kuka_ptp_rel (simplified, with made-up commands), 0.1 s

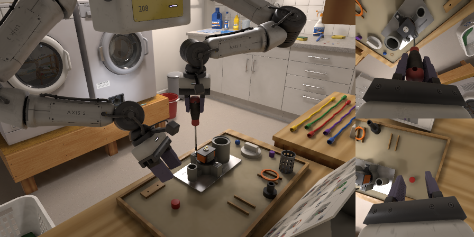R joints 6 56 -57 123 7 -49 -132, 348 -225 163, 55 25 -80, 42 -91 0, 46. L joints 65 12 -109 124 56 -85 -114, 247 -14 242, 0 0 -100, -78 -62 0, 33. Torso joints 748. Base. Camera 761 -579 570, -65 62 -43, 70 71 -4

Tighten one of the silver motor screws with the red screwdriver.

R: PTP_REL {A1 0.06, A2 0.11, A3 0.03, A4 0.23, A5 0.12, A6 -0.16, A7 0.00}
L: PTP_REL {A1 -2.31, A2 0.69, A3 2.52, A4 0.06, A5 -0.77, A6 -2.39, A7 9.27}
L: GRIP(0.0)
SET_torso({t1 -1.4})
